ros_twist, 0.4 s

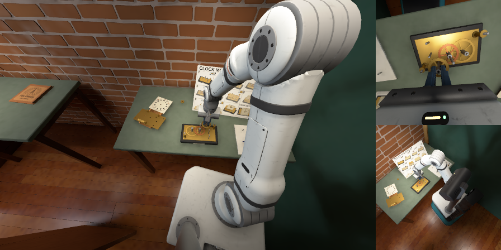R 426 176 103, -1 0 -100, -12 99 0, 12. Base. Camera -8 169 708, 53 15 -83, 27 -96 0

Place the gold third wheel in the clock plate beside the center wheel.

twist: {linear: {x: 0.000, y: 0.000, z: -0.063}, angular: {x: 0.00, y: 0.02, z: 0.00}}
gripper: {position: 0.000}
cmd_vel: {linear: {x: 0.000, y: 0.000}, angular: {z: 0.000}}
